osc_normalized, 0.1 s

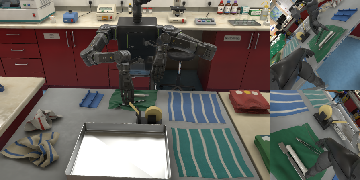R 611 -21 842, -24 -9 -97, 90 34 -26, 96, tips 15 -12 123, 21 106 124, 4 107 125, -13 107 121, -28 105 102. L 432 139 882, 0 1 -100, -97 25 0, 96, tips 15 12 123, 21 -106 124, 4 -106 125, -13 -107 121, -28 -104 102. Base. Camera 1700 85 1520, -86 -5 -51, -6 100 0

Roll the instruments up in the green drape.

[-0.001, 0.000, -0.012, 0.000, 0.000, 0.000, -1.00, 0.000, 0.000, 0.000, 0.000, 0.000, 0.000, 0.000, 0.000, 0.000, 0.000, 0.000, 0.000, 0.000, 0.000, 0.000, 0.000, 0.000, 0.000, 0.000, 0.000, 0.000, -1.00, 0.000, 0.000, 0.000, 0.000, 0.000, 0.000, 0.000, 0.000, 0.000, 0.000, 0.000, 0.000, 0.000, 0.000, 0.000, 0.000, 0.000, 0.000]
